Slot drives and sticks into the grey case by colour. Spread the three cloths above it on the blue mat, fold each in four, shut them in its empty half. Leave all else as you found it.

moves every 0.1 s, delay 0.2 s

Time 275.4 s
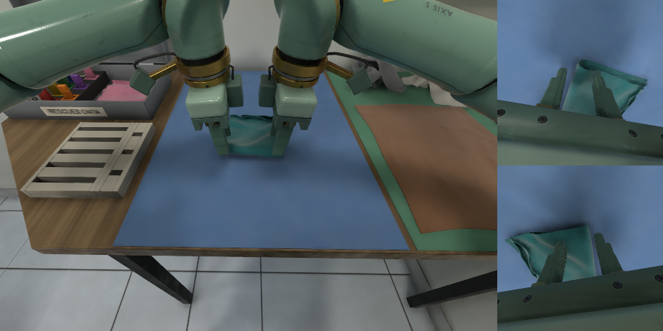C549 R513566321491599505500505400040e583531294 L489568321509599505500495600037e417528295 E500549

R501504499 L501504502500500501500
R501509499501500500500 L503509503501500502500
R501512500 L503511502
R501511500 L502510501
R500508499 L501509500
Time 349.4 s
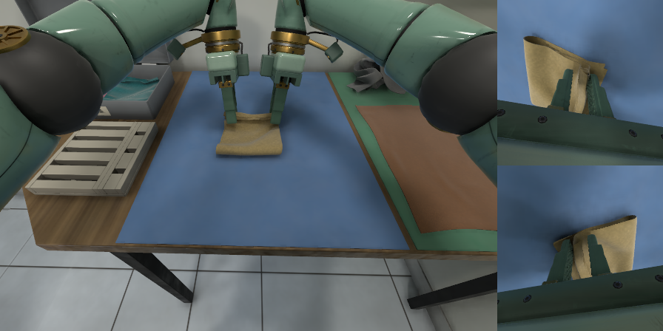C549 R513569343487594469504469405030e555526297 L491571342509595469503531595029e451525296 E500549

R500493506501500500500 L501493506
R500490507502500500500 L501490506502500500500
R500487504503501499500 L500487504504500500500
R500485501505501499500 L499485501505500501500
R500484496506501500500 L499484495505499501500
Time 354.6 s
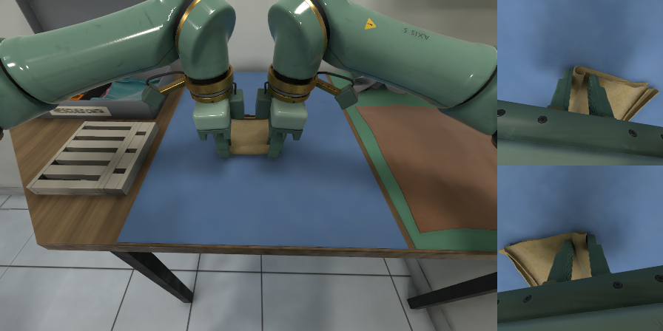C549 R511573324490599506499506400018e582535295 L489575324507600506500494600017e418533296 E500549

R500502504 L500502504
R500502503500500500493 L500502504500500500492
R500502503500500500493 L500502504500500500492
L499503503500500501495
L499503502500500501495
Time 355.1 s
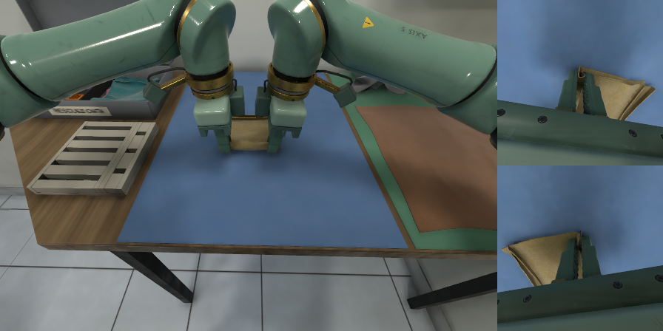C549 R511573325490599506499506400007e582535295 L489574325507600506500494600010e419532296 E500549

L500503501
hold
L500502500
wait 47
R501502501500500499497
hold
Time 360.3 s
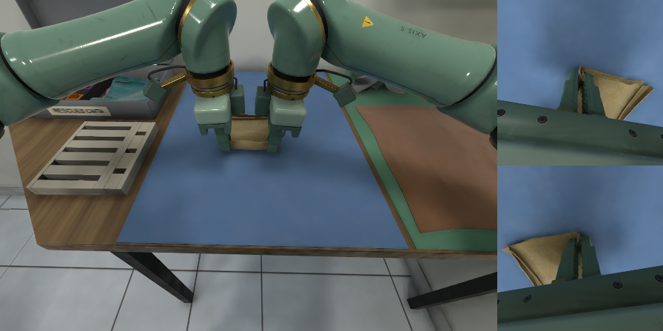C549 R511573325490599506499506400007e582535295 L489574325506600506500494600007e419532296 E500549

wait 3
R501502500500500500504
hold
hold
R500495502 L500495502501500499500
R500488504501500500500 L500488503502500498500
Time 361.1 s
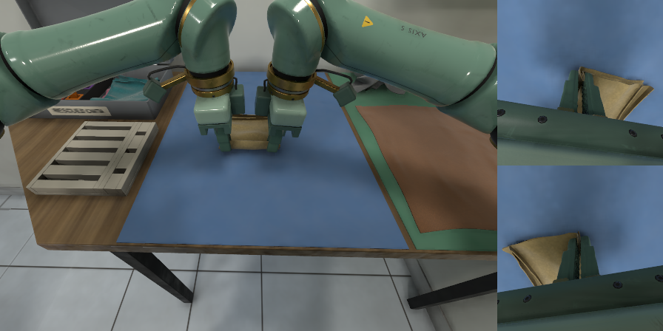C549 R511573325490599506499506400005e582534295 L489574325507600506500494600007e419532296 E500549

R500479505502500500500 L500480505502500498500
R500473506503501499500 L500475506503500498500
R500472508504501499500 L500473507503500499500
R500472510504500500500 L499472509503499500500
R500472511504500500500 L500472510504500500500
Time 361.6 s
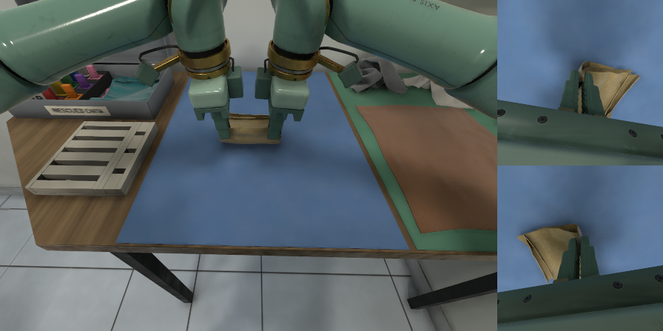C549 R511563328491599509498509400004e580527295 L489565328510599510499490600007e419526295 E500549

R500472511504500500500 L500472510504500500500
R500473510504501500504 L499472509504499500500
R500472508504501500500 L500472508504499500500
R499471507504500500500 L500471506504500500500
R499471506504500500500 L499471505504500500500
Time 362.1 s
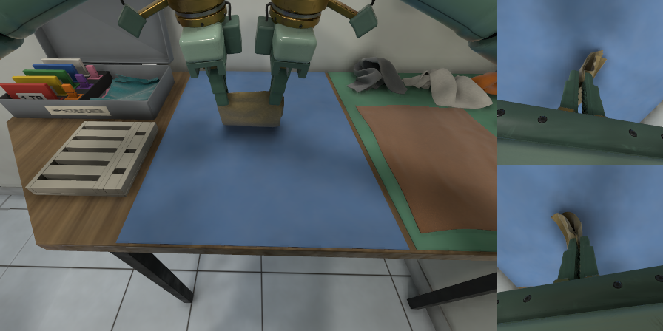C549 R511548334491598516498516401003e576516293 L488549334510598516498484599007e422516293 E500549

R500471505504501500500 L499471504504500500500
R500471504504501500500 L499471504504500500500
R499473503503500500500 L499474503503499500500
R499476502503500500500 L499477502503499500500
R500482502 L500481501503500500500
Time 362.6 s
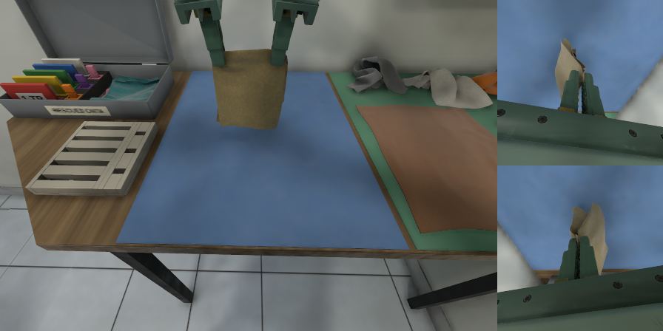C549 R511532337491597523497523403003e573506290 L488534337510597523498477597007e425506290 E500549

R500487501502500500500 L500486500
R500493500 L500493500
hold
hold
R500499499
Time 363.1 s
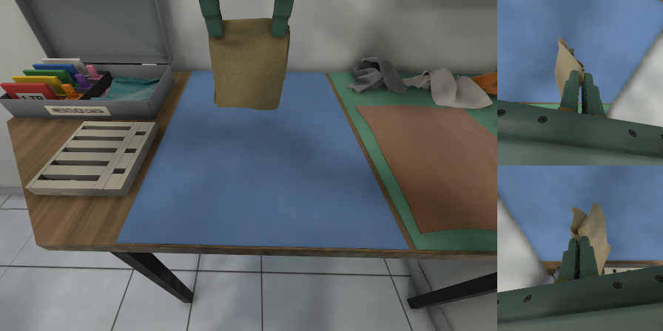C549 R510525337491596526497525403003e571503289 L488527338509596526498474597007e426502289 E500549

hold
hold
hold
hold
hold
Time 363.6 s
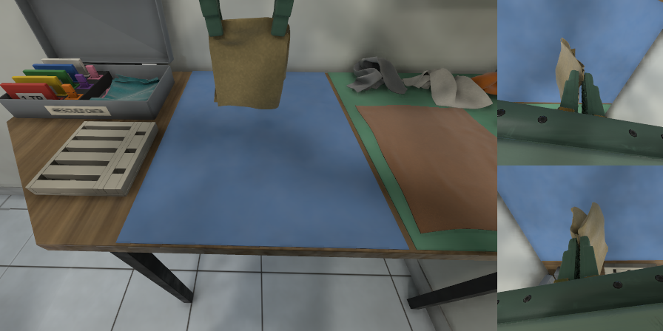C549 R510525337491596526497525403003e571503289 L488527338509596526498474597007e426502289 E500549

hold
hold
hold
hold
hold
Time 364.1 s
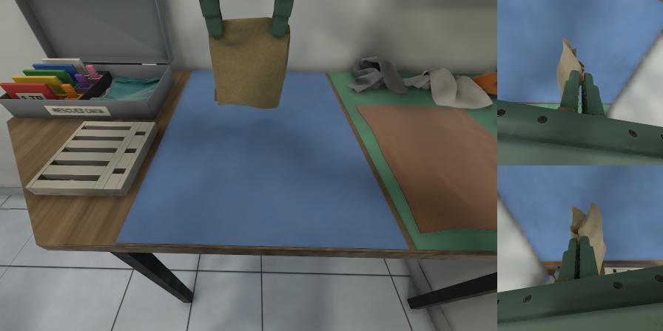C549 R510525337491596526497525403003e571503289 L488527338509596526498474597007e426502289 E500549

hold
hold
hold
hold
hold
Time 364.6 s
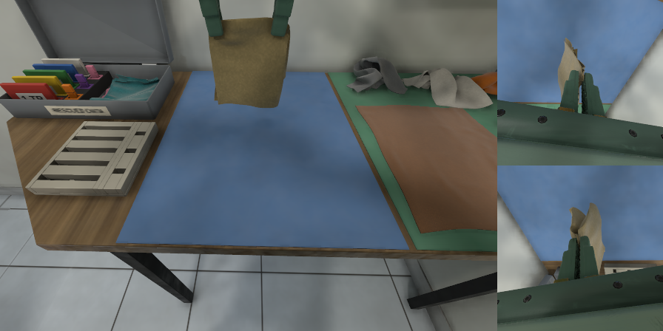C549 R510525337491596526497525403003e571503289 L488527338509596526498474597007e426502289 E500549

B500502500
B501506500
B503511500
B505516500
B506522500
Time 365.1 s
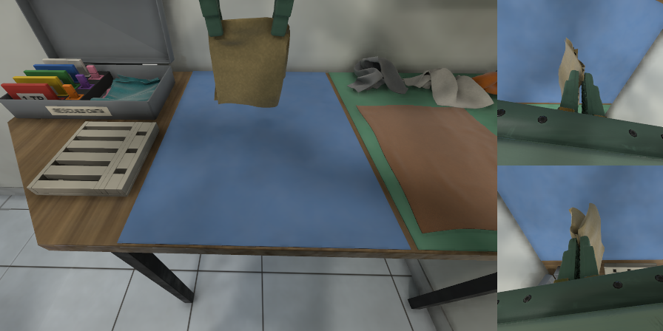C549 R510525337491596526497526403003e570503289 L488527338509596526498474597007e425502289 E500549

L499499499 B507527500
B509531500
B510535500
B511539500
B511541501
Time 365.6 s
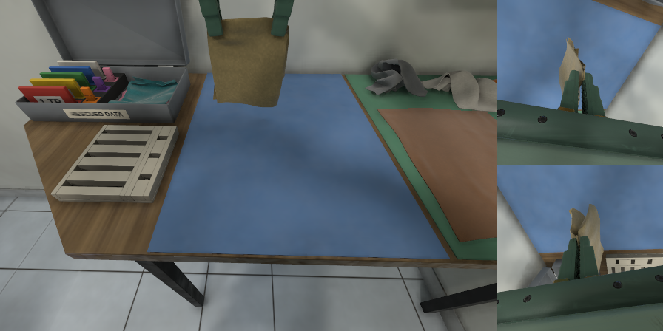C549 R510525337491596526497526403003e569503290 L488527338509596526498474597007e424502290 E500549

B512544500
B513544500
B513546500
B513546501
B512545501
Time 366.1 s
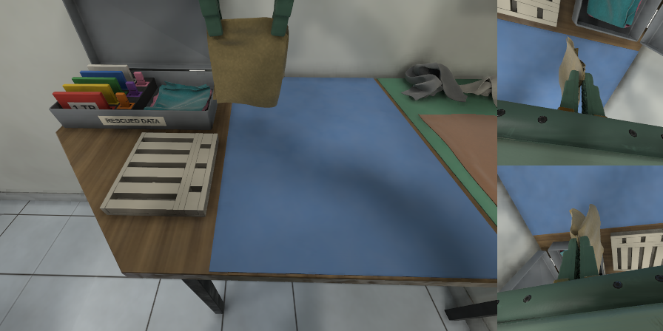C549 R510525337491596526497526403003e568503290 L488527338509596526498474597007e424502290 E500549

B512544500
B512541500
B511538500
B510536500
B509532500
